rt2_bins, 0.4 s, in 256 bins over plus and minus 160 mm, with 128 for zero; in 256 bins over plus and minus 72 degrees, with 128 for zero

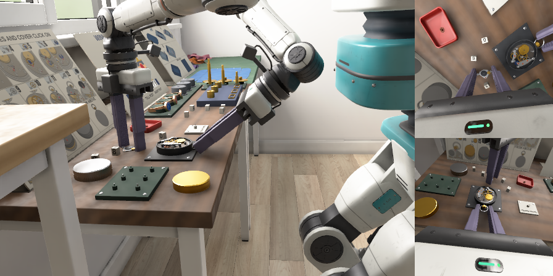R 432 61 19, 79 -5 -62, -7 -100 0, 24. L 595 27 12, 0 0 -100, -83 55 0, 45. Base. Camera 337 804 272, 11 -95 -31, -99 -9 -6

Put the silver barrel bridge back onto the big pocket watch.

0 128 128 128 128 128 128 228 128 128 132 128 128 128 179 128 128 128
